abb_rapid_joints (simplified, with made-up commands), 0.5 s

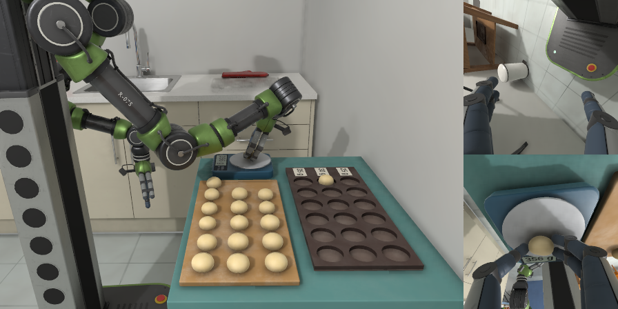R joints -21 30 84 49 -107 142, 501 52 909, -43 3 -90, -7 -100 0, 35, tips 0 -27 145, 12 25 146, -12 25 146. L joints -4 -52 126 0 -74 -71, 147 129 713, 16 -63 -76, -19 74 -65, 126, tips 0 75 145, 12 -74 147, -12 -74 147. Torso joints 577. Base. Camera 383 -1051 1351, 5 93 -38, 100 -6 -2
T_ROB_R: MoveAbsJ [-21.0,29.5,83.7,48.9,-107.3,142.5], v10, fine, tool0;
T_ROB_R: g_MoveTo 34.6;
T_ROB_R: Set_thumb [0.0,-26.9,145.5];
T_ROB_R: Set_index [11.5,25.0,146.3];
T_ROB_R: Set_middle [-11.5,24.6,146.2];
T_ROB_L: MoveAbsJ [-4.5,-52.3,126.2,0.5,-73.8,-71.2], v10, fine, tool0;
T_ROB_L: g_MoveTo 126.1;
T_ROB_L: Set_thumb [0.0,75.2,145.4];
T_ROB_L: Set_index [11.5,-74.1,146.5];
T_ROB_L: Set_middle [-11.5,-74.1,146.5];
Set_torso [576.8];
Set_base [0.0,0.0,0.0];

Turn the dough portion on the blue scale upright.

T_ROB_R: MoveAbsJ [-23.9,24.0,99.4,40.4,-105.1,139.0], v150, fine, tool0;
T_ROB_R: g_MoveTo 17.0;
T_ROB_R: Set_thumb [0.0,-22.2,144.4];
T_ROB_R: Set_index [11.5,22.6,145.6];
T_ROB_R: Set_middle [-11.5,22.7,146.1];
Set_base [0.1,0.1,0.0];
